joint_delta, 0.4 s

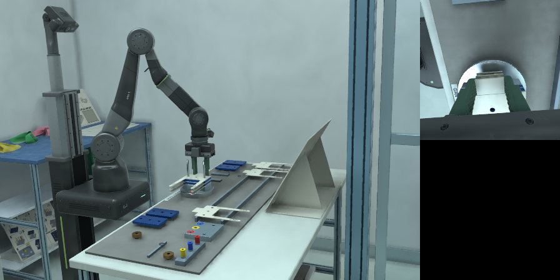R joints -26 29 108 0 43 116, 421 106 76, -1 0 -100, 100 0 -1, 39. Torso joints 468. Base. Camera 1189 -1470 585, -41 89 -21, 91 41 -4

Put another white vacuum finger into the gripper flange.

R499500501498498502517 B500500500
